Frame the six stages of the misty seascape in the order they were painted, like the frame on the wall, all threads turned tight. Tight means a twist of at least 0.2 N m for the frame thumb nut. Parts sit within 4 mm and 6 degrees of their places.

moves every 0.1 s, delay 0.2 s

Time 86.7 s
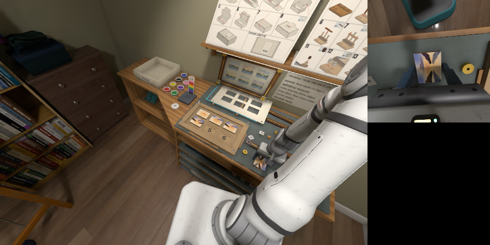C551 R603672320500600500418500557059e580528293

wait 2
R500490500500500500490
R497480503500499500500
R484474513500494500500
R471473526500486500500
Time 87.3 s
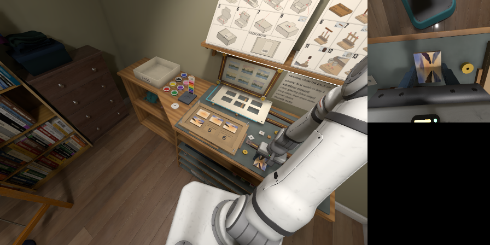C551 R603671320500600500418500557057e579527292

R460478535500474500500
R454484539500464500500
R452488542500460501500
R452492543500459501500
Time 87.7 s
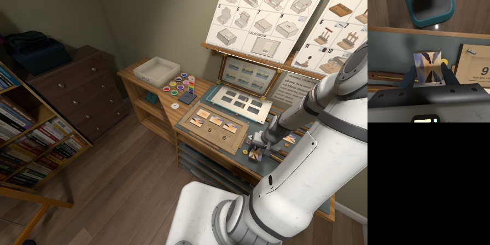C551 R592660330501600499408501538057e568522289

R452497543500458501500
R451501543500458501500
R451505543501458501500
R451508542501459501500
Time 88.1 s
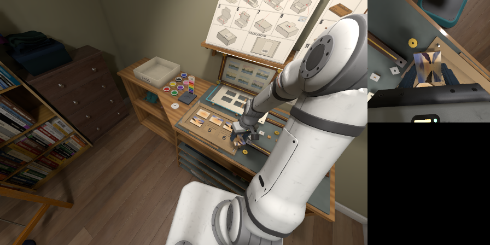C551 R571656349501600499403501478057e557523296

R453510540500465500500
R458512537500473500500
R473516525501484501500
R488518511501494501500
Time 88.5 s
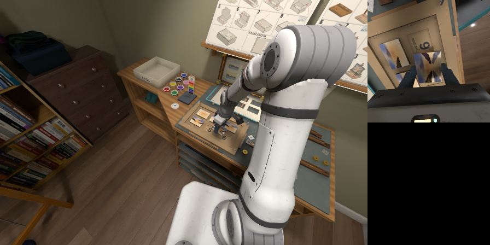C551 R550659367501600499431500427057e548529308

R497511503
R499504501
hold
hold
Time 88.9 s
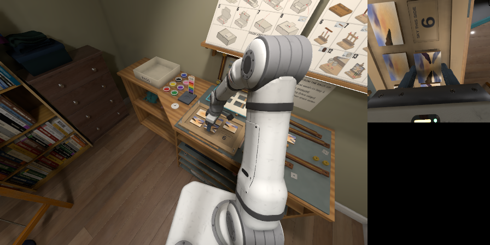C551 R543665373501600500442500418057e544534315

R501502500
R501505500
R500508500
R500509500
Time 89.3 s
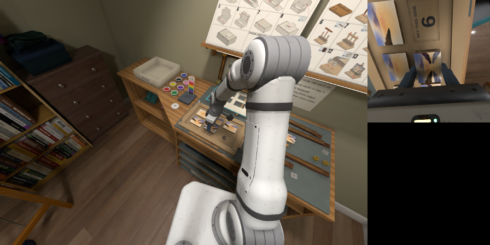C551 R543666374500600500442500418057e544534315

R500507500
R500505500
R500503499
hold
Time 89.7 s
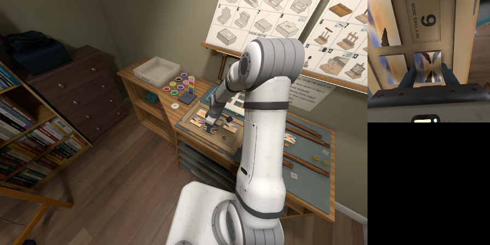C551 R543669374500600500442500418057e544536318

hold
hold
R500500500500500499510
R500500500500500499507
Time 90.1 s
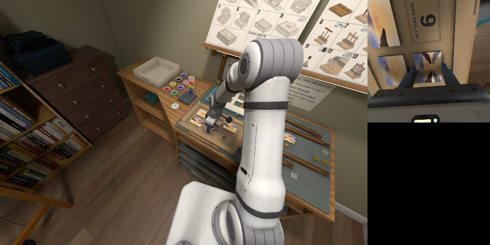C551 R543670373500600500442500418057e544537318

hold
hold
R500495500
R501486500
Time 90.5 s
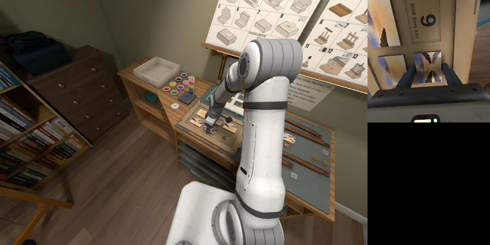C551 R543670373501600500442501418064e544537318

R513480499500500500508
R533480496
R551486493
R561494492
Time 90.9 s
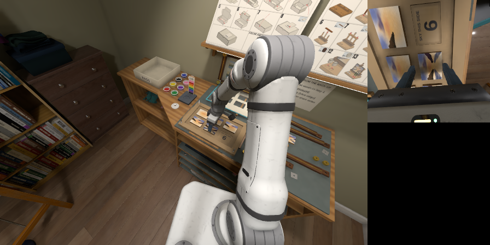C551 R547663373501600500442501418065e546534315

R564500491
R565502491
R565502492500500500500
R565502492
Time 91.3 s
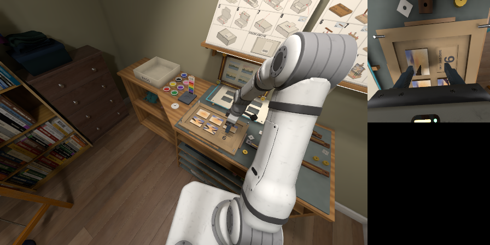C551 R573661369501600500442500418072e558532311

R565502492
R565502492
R564502491
R565502491
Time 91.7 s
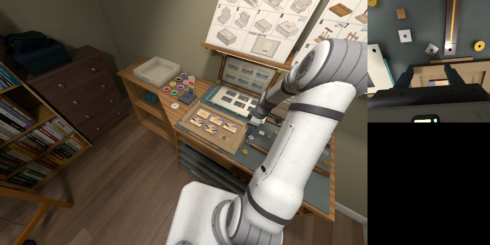C551 R602662366500600500442500418072e572534310

R565502491
R565502492
R563502492500499500500
R561502492
